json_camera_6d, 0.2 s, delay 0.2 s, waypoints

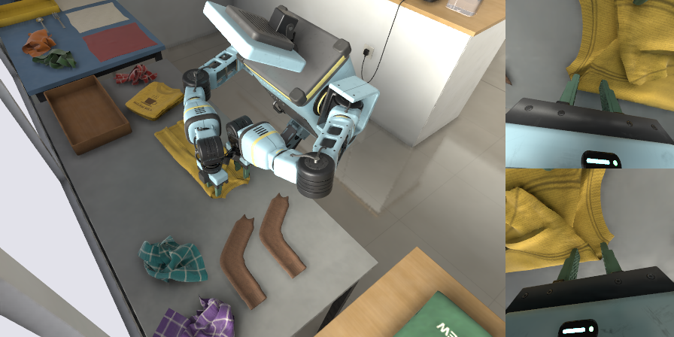R -136 69 1164, -4 62 78, 65 61 -45, 40. L -39 10 1212, 0 65 76, -64 -58 50, 38. Base. Camera 954, 0 -65 -76
{"right": {"position": [-0.136, 0.069, 1.164], "rotation": [0.762, -0.488, 0.426, 0.647, 0.613, -0.454], "gripper": 0.040}, "left": {"position": [-0.039, 0.010, 1.212], "rotation": [-0.765, 0.490, -0.418, -0.644, -0.581, 0.498], "gripper": 0.038}, "base": [0.000, 0.000, 0.000]}

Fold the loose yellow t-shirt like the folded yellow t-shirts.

{"right": {"position": [-0.136, 0.070, 1.166], "rotation": [0.761, -0.488, 0.427, 0.647, 0.613, -0.453], "gripper": 0.040}, "left": {"position": [-0.039, 0.011, 1.215], "rotation": [-0.765, 0.498, -0.408, -0.644, -0.582, 0.496], "gripper": 0.038}, "base": [0.000, 0.000, 0.000]}
